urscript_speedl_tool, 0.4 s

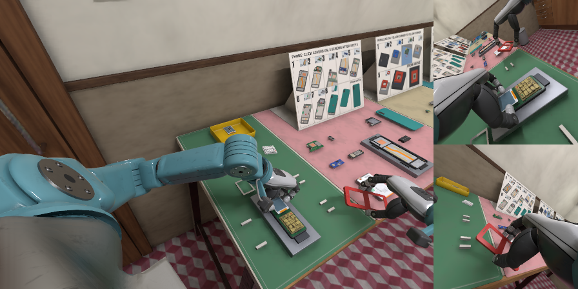R 384 432 281, -18 91 36, 18 -33 93, 45, tips 15 17 124, 21 76 126, 4 76 125. L 162 461 281, 7 99 -14, -90 1 -44, 19, tips 17 -23 107, 17 -69 108, 6 -45 62. Base. Camera 490, 0 66 75, 100 0 0

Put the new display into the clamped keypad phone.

speedl(in_tool([0.000, 0.000, 0.000, 0.00, 0.00, 0.00]), a=5) # right
rq_move(176) # right
set_thumb([0.000, 0.000, 0.000]) # right
set_index([0.000, 0.000, 0.000]) # right
set_middle([0.000, 0.000, 0.000]) # right
speedl(in_tool([0.001, 0.002, 0.008, 0.00, 0.00, 0.00]), a=5) # left
rq_move(245) # left
set_thumb([0.000, 0.000, 0.000]) # left
set_index([0.000, 0.000, 0.000]) # left
set_middle([0.000, 0.000, 0.000]) # left
set_base([0.000, 0.000, 0.000])
